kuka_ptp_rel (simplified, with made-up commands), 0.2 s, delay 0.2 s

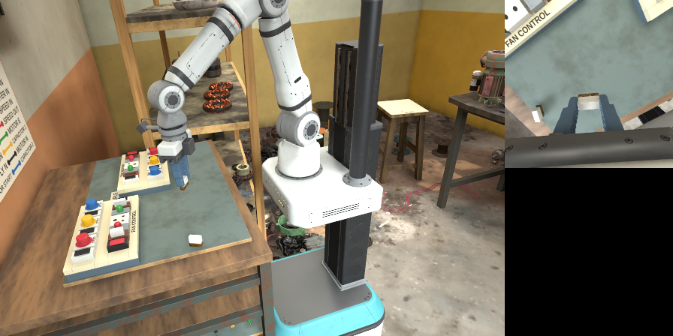R joints -20 10 117 0 54 49, 461 144 127, -1 0 -100, -49 -87 0, 30. Torso joints 434. Base. Camera 485 962 566, -23 -85 -47, -95 30 -7

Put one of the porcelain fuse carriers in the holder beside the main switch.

PTP_REL {A1 6.13, A2 1.43, A3 -2.01, A4 0.20, A5 0.53, A6 1.01}
GRIP(20.1)
